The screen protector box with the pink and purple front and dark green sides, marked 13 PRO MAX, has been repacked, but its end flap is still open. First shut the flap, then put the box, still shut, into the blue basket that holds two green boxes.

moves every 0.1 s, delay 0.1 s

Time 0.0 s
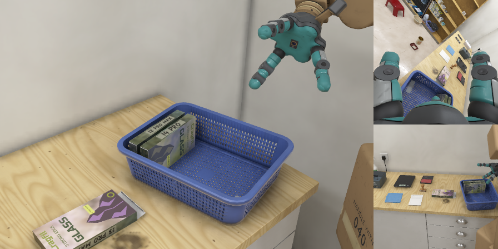C532 R542575417451541423413481545133t500420620i570540620m430540620e622492395

hold
R493503498500504499500t500504500i497498500m503498500
R481509496501509497500t500505500i496498500m504498500
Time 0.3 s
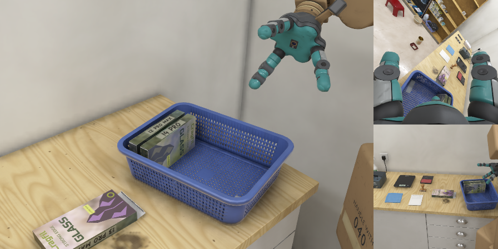C532 R542575417451541423413481546133t500420620i569540620m431540620e622492395

R469515494502516496500i496498500m504498500
R459520493502521494500t500504499i497498499m503498499
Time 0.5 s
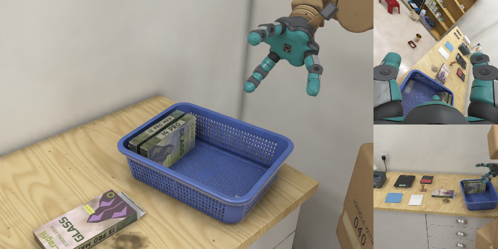C532 R537577416446543428417483553132t500424620i566538620m434538620e622492395

R454522492503524494500t500501500i499500500m501500500
R453523491503525494500t500506501i492496502m508496502
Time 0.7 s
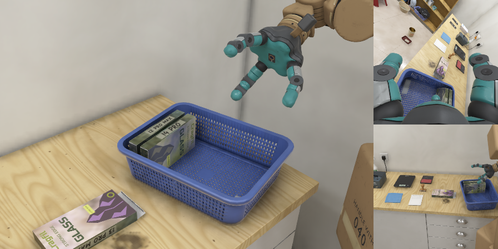C532 R527582414437547438425486565128t500426620i564537620m436537620e621492395

R453523491503525493500t500502500i499500500m501500500
R453523491503525493500t500504501i496498501m504498501
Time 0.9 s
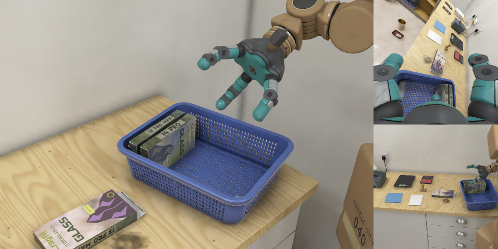C532 R517587412430551451438488577123t500428620i562536621m438536621e618492395

R452523491503525493500t500507501i491495501m509495501
R452523491503525494500t500501500i500500499m500500499
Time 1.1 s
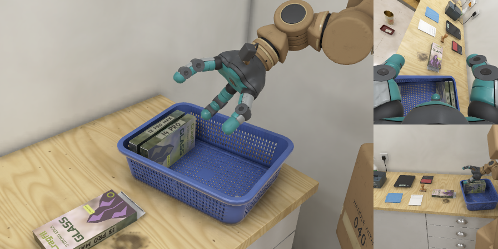C532 R504594410424558469456490589118t500430620i560535621m440535621e611493396

R452522491503525494500t500497499i503502499m497502499
R452522491503525494500
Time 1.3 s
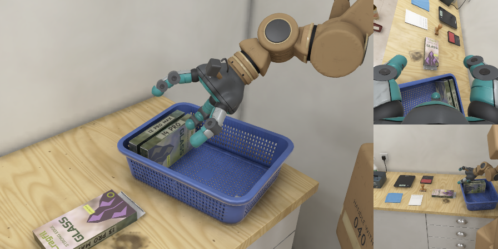C532 R496597409423561480468490594114t500432621i558533621m442533621e608494396

R451522490503525494500i504502499
R451522490503525494500
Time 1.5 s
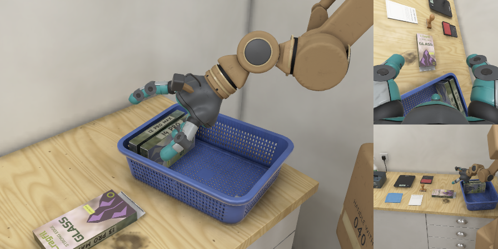C532 R486602407424565495485489598122t500428620i562536620m438536620e599496395

R452524491503524494500
R454527493503524494500
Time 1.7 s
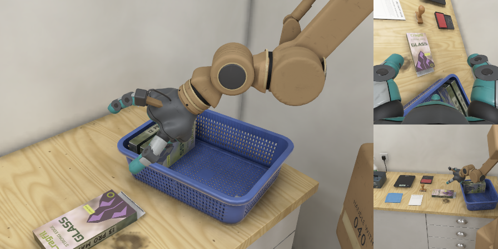C532 R476607405427568510502488599124t500427620i563536620m437536620e590500393

R459531497502521495500
R467536501502517496500
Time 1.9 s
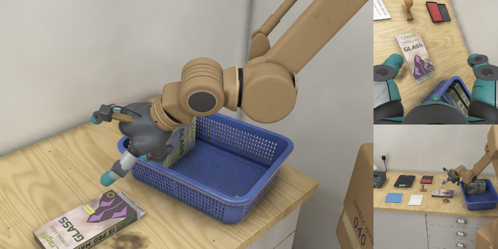C532 R466614404433571523518486597124t500427620i563536620m437536620e579505390

R477539506502512496500
R486540510501507498500
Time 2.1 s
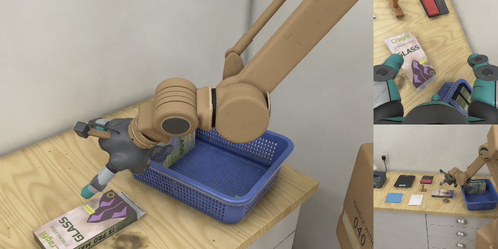C532 R460622405438572531528484595124t500427620i563536620m437536620e570512388

R493533510500504499500
R498521508
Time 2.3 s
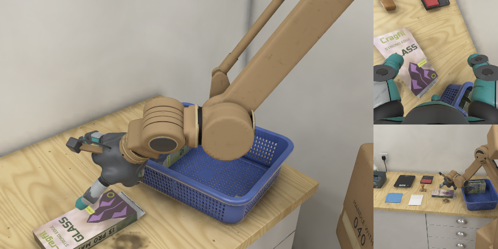C532 R457630407440573534532483593124t500427620i563536620m437536620e562519388

R501511505
R501505502
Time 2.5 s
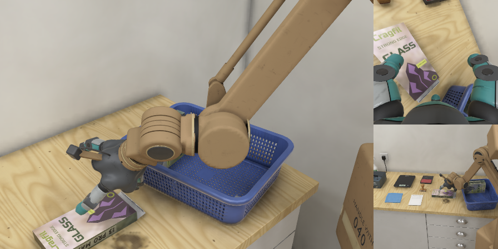C532 R457634409441573534532483593124t500427620i563536620m437536620e559523389

R500502501
hold
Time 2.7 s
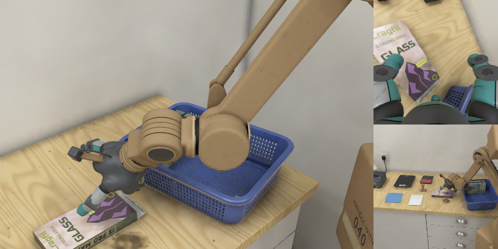C532 R457635409441573534532483593124t500427620i563536620m437536620e558523389

hold
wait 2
R503508505
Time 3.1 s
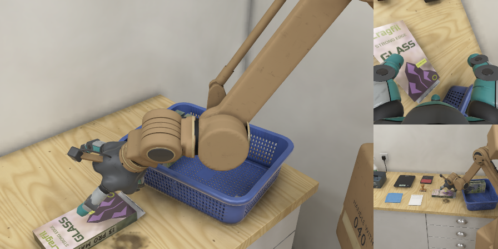C532 R457635409441573534532483593124t500427620i563536620m437536620e558524389

R506516509
R506519509
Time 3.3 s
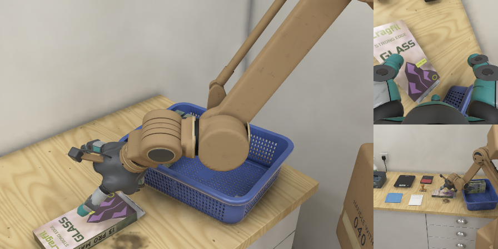C532 R458636410441573534532483593124t500427620i563536620m437536620e558524390

R505518507
R503514504
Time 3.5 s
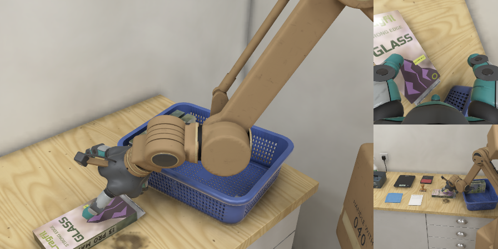C532 R459641412441573534532483593124t500427620i563536620m437536620e555528391

R501511501t500502500i499499500
R500507499t500501500i499500500
